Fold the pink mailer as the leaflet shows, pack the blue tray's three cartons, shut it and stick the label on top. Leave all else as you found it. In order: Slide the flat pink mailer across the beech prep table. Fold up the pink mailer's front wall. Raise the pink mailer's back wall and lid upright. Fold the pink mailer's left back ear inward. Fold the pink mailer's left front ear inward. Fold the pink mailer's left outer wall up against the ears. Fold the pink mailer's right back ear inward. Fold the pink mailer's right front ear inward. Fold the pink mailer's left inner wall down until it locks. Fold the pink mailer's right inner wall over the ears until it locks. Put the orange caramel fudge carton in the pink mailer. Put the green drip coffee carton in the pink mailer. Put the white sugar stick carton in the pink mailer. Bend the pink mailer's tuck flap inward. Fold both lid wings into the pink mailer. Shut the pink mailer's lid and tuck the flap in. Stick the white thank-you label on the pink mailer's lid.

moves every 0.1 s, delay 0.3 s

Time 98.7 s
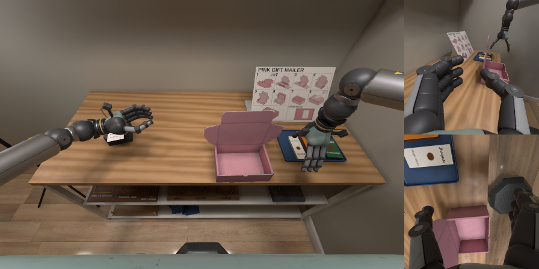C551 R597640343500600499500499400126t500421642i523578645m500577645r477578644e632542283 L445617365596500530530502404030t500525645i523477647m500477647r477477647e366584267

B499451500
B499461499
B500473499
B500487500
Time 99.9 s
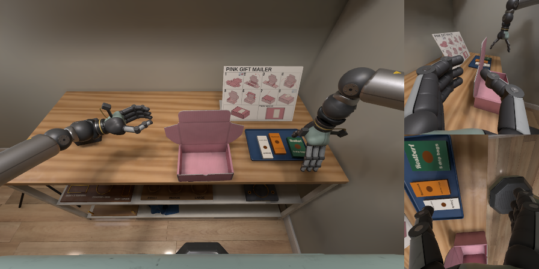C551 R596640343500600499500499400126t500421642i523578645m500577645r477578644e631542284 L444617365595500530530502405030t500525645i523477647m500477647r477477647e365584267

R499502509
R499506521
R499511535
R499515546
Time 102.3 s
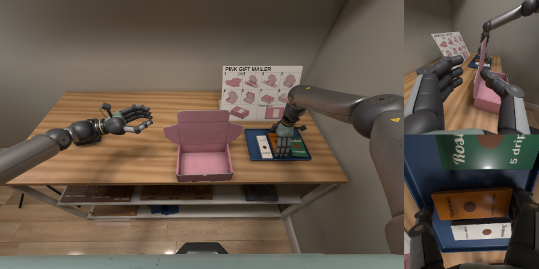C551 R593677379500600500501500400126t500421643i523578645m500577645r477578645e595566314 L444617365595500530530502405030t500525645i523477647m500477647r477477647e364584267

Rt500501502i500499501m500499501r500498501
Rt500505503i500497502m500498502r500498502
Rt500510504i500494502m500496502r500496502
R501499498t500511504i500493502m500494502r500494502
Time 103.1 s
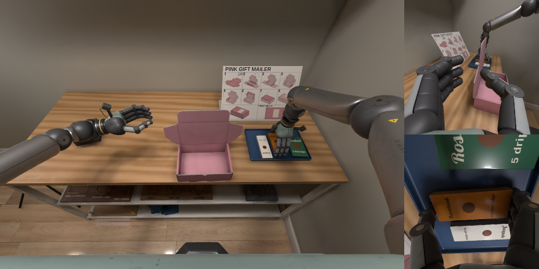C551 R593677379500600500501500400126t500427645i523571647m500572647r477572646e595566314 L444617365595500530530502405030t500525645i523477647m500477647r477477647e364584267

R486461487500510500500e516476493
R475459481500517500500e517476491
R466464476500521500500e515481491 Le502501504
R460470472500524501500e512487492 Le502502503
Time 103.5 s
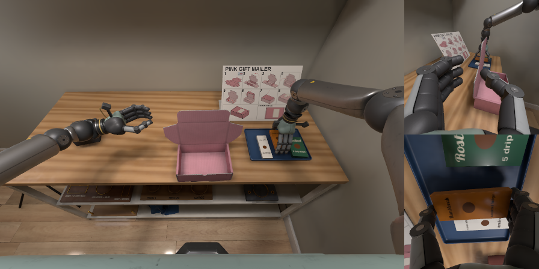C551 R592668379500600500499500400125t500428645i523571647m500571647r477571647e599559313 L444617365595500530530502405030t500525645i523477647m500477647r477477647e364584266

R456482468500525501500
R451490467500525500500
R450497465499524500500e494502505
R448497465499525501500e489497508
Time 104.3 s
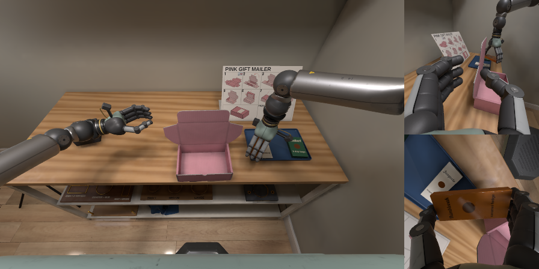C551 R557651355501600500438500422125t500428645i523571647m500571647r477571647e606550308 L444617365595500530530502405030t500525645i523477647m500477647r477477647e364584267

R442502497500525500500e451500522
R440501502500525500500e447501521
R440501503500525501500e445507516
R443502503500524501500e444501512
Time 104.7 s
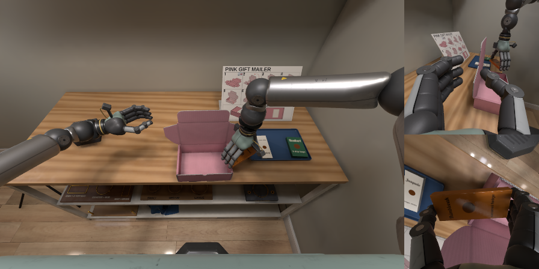C551 R534650345500600500414500449125t500428645i523571647m500571647r477571647e594549316 L444617365595500530530502405030t500525645i523477647m500477647r477477647e364584267

R454502502500519501500e454499508
R467498502501513501500
R485500500501507500500
R497500499
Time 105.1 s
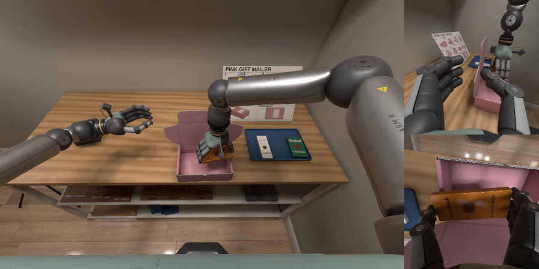C551 R508652346501600499401500484125t500428645i523571647m500571647r477571647e571549323 L444618365596500530530501405030t500525645i523477647m500477647r477477647e364584267

hold
R502498499500500501500
R501499499
R501501499
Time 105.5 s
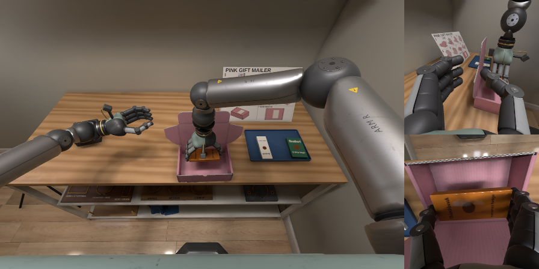C551 R499653347501600500400501496125t500428645i523571647m500571647r477571647e562551324 L445619365595500530530502405030t500525645i523477647m500477647r477477647e365585267

R501509500
R501519501
R501532500
R501542500
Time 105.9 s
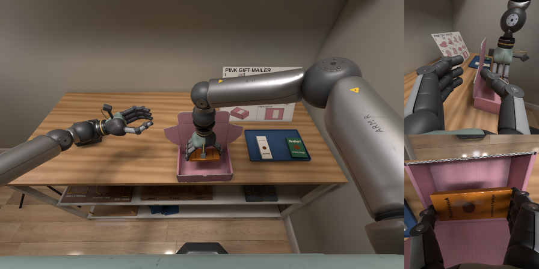C551 R499654347500600500400500496125t500428645i523571647m500571647r477571647e562551324 L444619365595500530530502405030t500525645i523477647m500477647r477477647e365584267

R501541500
R501533499t500507503m500494502
R501521499
R501512499t500506502i500495501m500496501r500496501
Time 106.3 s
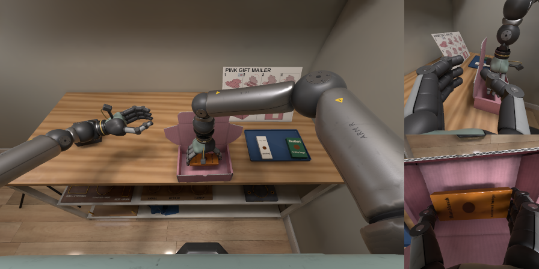C551 R499667347500600499400500497125t500428645i523571647m500571647r477571647e560560323 L444619365595500530530502405030t500525645i523477647m500477647r477477647e365584267

R501505499t500503500i500499500m500499500r500499500
Rt500501500i500501500m500501500r500501500
Rt500500501i500501500m500501500r500501500
Rt500500501i500501500m500501500r500501500
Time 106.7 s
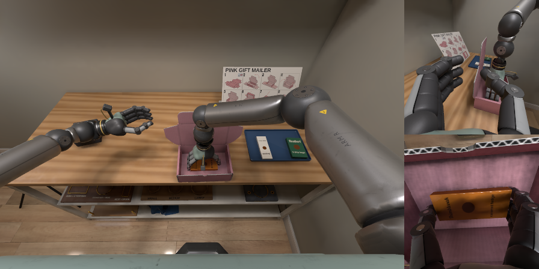C551 R499678347500600499400500496126t500427645i523570647m500570647r477570647e557567323 L444619365595500530530502405030t500525645i523477647m500477647r477477647e365584267

Rt500500501i500501500m500501500r500501500
Rt500498500i500503500m500503500r500503500
Rt500496498i500504499m500504499r500504499
Rt500497498
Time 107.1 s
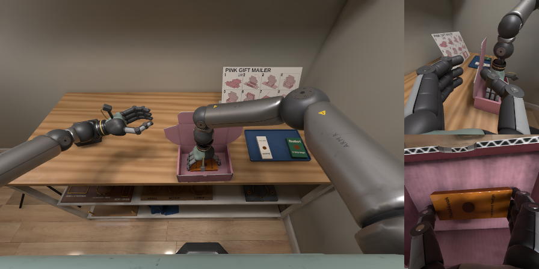C551 R499678347500600500400500496126t500425645i523572646m500572646r477572646e557567323 L444619365595500530530502405030t500525645i523477647m500477647r477477647e365584267

Rr500502499
hold
hold
hold
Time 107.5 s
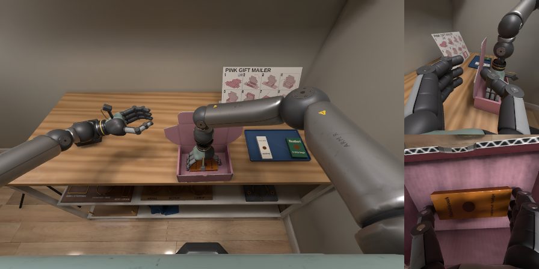C551 R499678347500600500400500496126t500422644i523576645m500576646r477576645e557567323 L444619365595500530530502405030t500525645i523477647m500477647r477477647e365585267

hold
R501497499
R501486498e499489502
R501473498
R503458497
R509451495t500505502i500498501m500497501r500498501
R526460495t500509501i500495501m500493501r500495501
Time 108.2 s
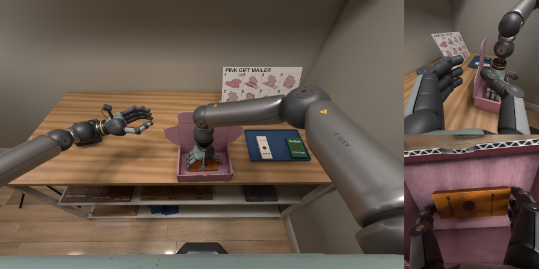C551 R499676347500600500400500497126t500422643i523577645m500577645r477577645e558565323 L444619365595500530530502405030t500525645i523477647m500477647r477477647e365584267

R543473495500501500500t500512501i500491501m500490501r500491501
R555483495t500510501i500490501m500489501r500489501e549484491
R560488495499501500500t500510500i500490500m500490500r500490500e550487487
R561491495499502500500i500490500m500490500r500490500e551491483
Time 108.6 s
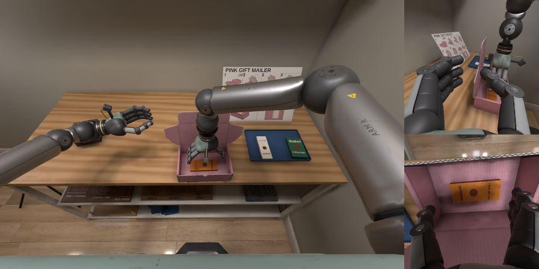C551 R504658346500600500400500496126t500426644i523575646m500573646r477575646e567554323 L444619365595500530530502405030t500525645i523477647m500477647r477477647e365584267

R560492497t500506500i500489500m500490500r500490500e548493480
R560495505t500505500i500490500m500491500r500489500e541494480
R559499513500501500500t500505500i500495500m500496500r500495500e534497481
R558502519500502500500t500507500i500496500m500497500r500496500e525500484
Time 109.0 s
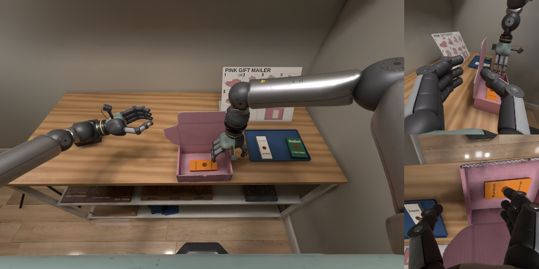C551 R528652345500600500400500498104t500438645i523561647m500560647r477561646e589548318 L444619365595500530530502405030t500525645i523477647m500477647r477477647e365585267

R558504522t500498500i500499500e521501486
R557503524500501500500t500501500i500496500m500496500r500495500
R556504523500501500500i500499500m500499500r500499500
R557504522500501499500t500505499
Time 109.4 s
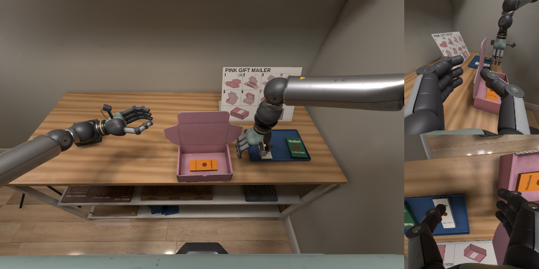C551 R553652350499600500400499500091t500444645i523552647m500552647r477553646e605546309 L444619365595500530530502405030t500525645i523477647m500477647r477477647e364584267

R558504522500501499500t500504500i500499500m500499500r500499500
R558506521501502500500t500506500i500497500m500497500r500497500e501503499
R557509519t500500499i500500499m500501500r500501500
R557511516501501499500t500501500i500501500m500501500
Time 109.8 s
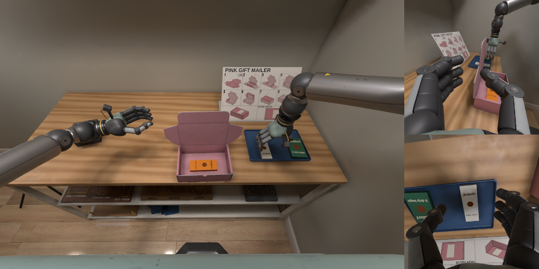C551 R577654361499600499400499502087t500445645i523550647m500550647r477550646e612548304 L444619365595500530530502405030t500525645i523477647m500477647r477477647e364585267

R556515512500501499500t500499500r500502500e494522506
R546513508
R532510505
R516503503
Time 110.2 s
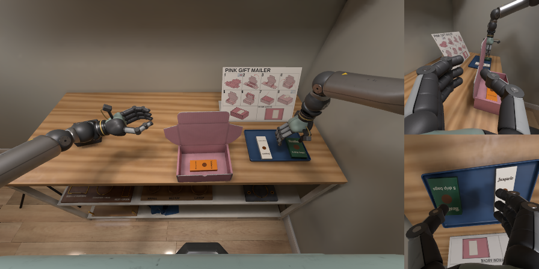C551 R602658370499600500400499504084t500448645i523549646m500550647r477550646e613551304 L444619365595500530530502405030t500525645i523477647m500477647r477477647e364585267

hold
hold
hold
R499507499500501500500
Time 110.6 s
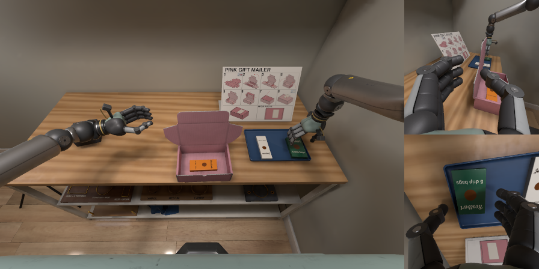C551 R617662373499600499400499504085t500447645i523551647m500550647r477550646e610556305 L444618365595500530530502405030t500525645i523477647m500477647r477477647e364584267

R498516500
R497523500
R497524500
R498519499
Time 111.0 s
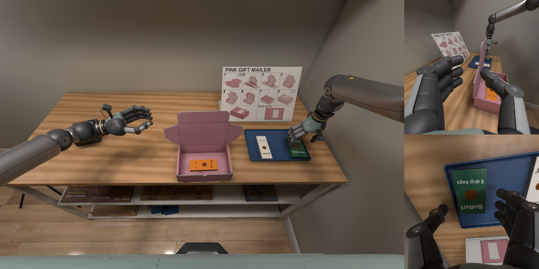C551 R617663373499600500400500505085t500447645i523551647m500550647r477550646e610557306 L444618365595500530530502405030t500525645i523477647m500477647r477477647e364584267

R499511499
R500504499
R499501498
R496499499
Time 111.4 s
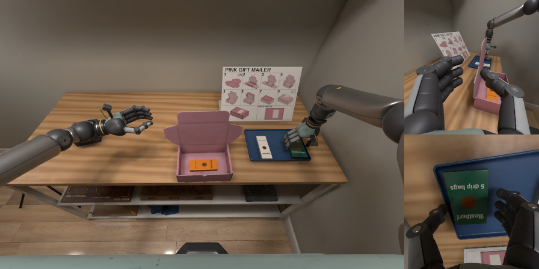C551 R616673373499600499400499505085t500447645i523551647m500550647r477550646e606564308 L444618365595500530530502405030t500525645i523477647m500477647r477477647e364584267

R492499499
R490500499
R491502499
R494505499t500501500
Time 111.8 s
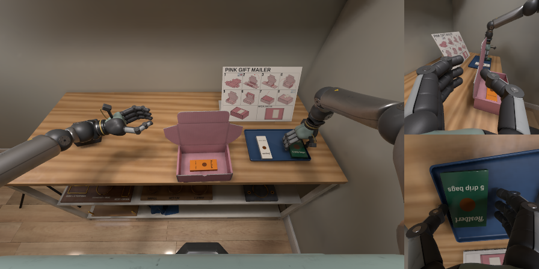C551 R615674373499600499400499505085t500447645i523551647m500550647r477550646e606565308 L444618365595500530530502405030t500525645i523477647m500477647r477477647e364584267

R496507499
R498508498
R499507499
R500503499
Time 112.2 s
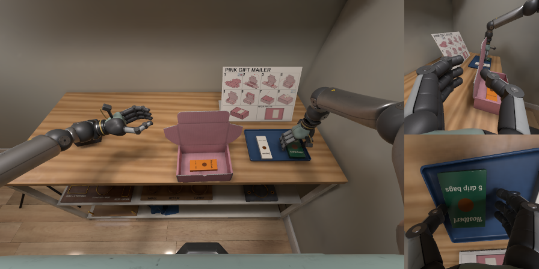C551 R612675374500600500400500505086t500446645i523551647m500550647r477550646e605565309 L444618365595500530530502405030t500525645i523477647m500477647r477477647e364584267

hold
Rm500501500
hold
Rt500502500i500498500m500499500r500498500
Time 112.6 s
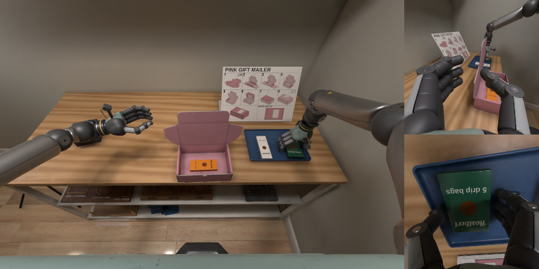C551 R611678374499600499400499505084t500447645i523551647m500550647r477550646e604567309 L444618365595500530530502405030t500525645i523477647m500477647r477477647e364584267

Rt500505500i500495500m500495500r500494500
Rt500509500i500491500m500491500r500491500
Rt500511500i500489500m500488500r500489500
Rt500509500i500489500m500489500r500495500
Rt500496500i500499500m500500501r500499500
Rt500501500m500501500r500499500
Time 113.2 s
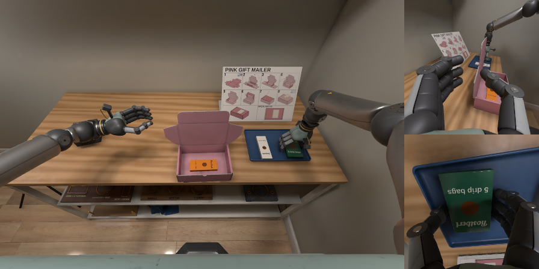C551 R611678374499600499400499505077t500451645i523546647m500547647r477546646e604567309 L444618365595500530530502405030t500525645i523477647m500477647r477477647e364584267

Rt500505500i500499500m500499500r500497500
R500499498t500508500i500498500m500498500r500496500
R500493498i500497500m500497500
R500486498t500509500i500494500m500494500r500493500
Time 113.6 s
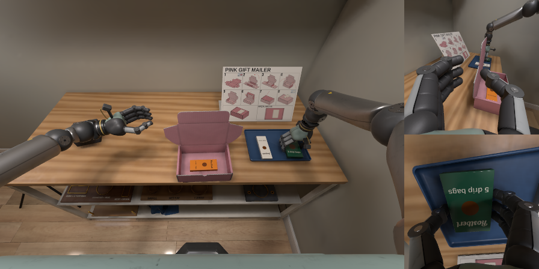C551 R612678374499600499400499505073t500452645i523543647m500543647r477543647e604567309 L444618365595500530530502405030t500525645i523477647m500477647r477477647e364584267

R497476498
R494468496500497500500
R482463491500490500500t500509499
R469463486500484500500e512470491
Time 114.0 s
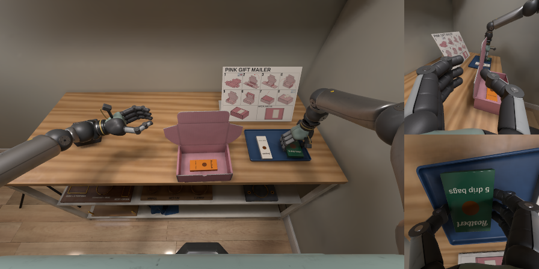C551 R611675373499600499400499505071t500454645i523542647m500542647r477542647e605565308 L444618365595500530530502405030t500525645i523477647m500477647r477477647e364584267

R459465482500480500500e509472492
R455470480500478500500e506476494
R449480478499476500500
R447489477499477500500
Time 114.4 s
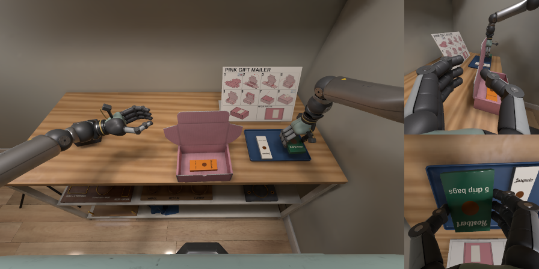C551 R604661370500600500400500491070t500454645i523542647m500541647r477541647e612554304 L444619365595500530530502405030t500525645i523477647m500477647r477477647e364584267

R444495477500477501500
R444498476499477500500
R444499475499476500500e481495515
R444499476500477500500e478493516
